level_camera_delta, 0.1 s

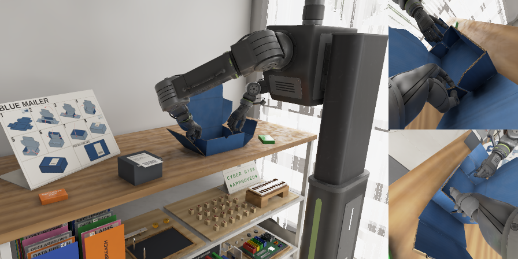R 236 419 1494, 15 97 20, -83 23 -51, 0, tips 54 80 67, 19 67 87, 4 71 93, -11 66 89, -26 58 77. L 8 449 1363, -6 100 6, -72 0 -69, 0, tips 12 -30 91, 16 -41 92, 6 -39 51, -9 -36 45, -19 -35 43. Base. Camera 487, 1 27 96, 100 -2 0

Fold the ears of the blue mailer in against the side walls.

R494510505493499494500t500500500i500501501m500500501r500500500l500500500 L497508500498499498500t505482488i504514488m500500502r500501502l500500500 B500500500
